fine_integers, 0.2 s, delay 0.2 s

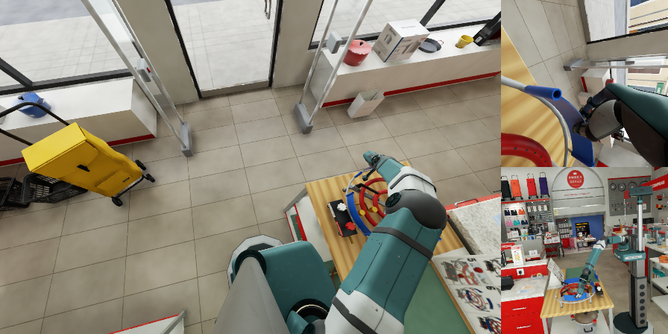R 655 456 119, 60 -20 -77, 6 98 -21, 0, tips 15 33 124, 21 44 118, 5 44 115. Base. Head 77 66. Camera -47 231 921, 9 40 -91, 98 -22 0
65536,45637,11868,-117,24722,-2883,0,1516,3285,12447,2080,4368,11829,451,4390,11533,0,0,0,13492,11490

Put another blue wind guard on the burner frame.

65555,45606,10837,-102,24708,-2905,21,1860,6276,11150,1851,3054,10971,633,3479,10810,3,0,-3,13488,11490
